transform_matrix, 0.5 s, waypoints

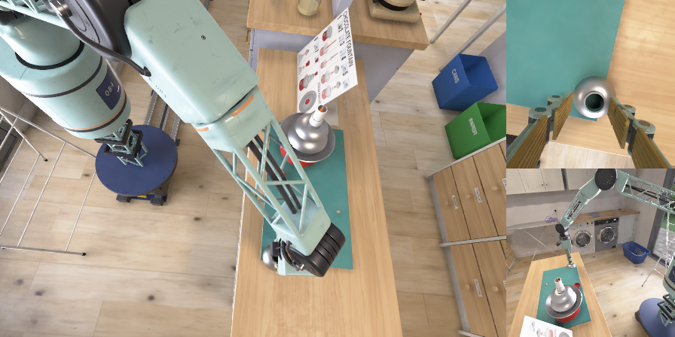R 826 -537 86, -1 1 -100, 6 -100 -1, 62. Base. Camera 677 -598 884, 4 40 -92, 99 8 8
matrix: 0.998 0.063 -0.006 0.826 0.063 -0.998 0.014 -0.537 -0.005 -0.014 -1.000 0.086; gripper: 0.062
base: 0.000 0.000 0.000

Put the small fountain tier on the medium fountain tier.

matrix: 0.998 0.064 0.000 0.825 0.064 -0.998 0.001 -0.543 0.000 -0.001 -1.000 0.084
base: 0.000 0.001 0.000
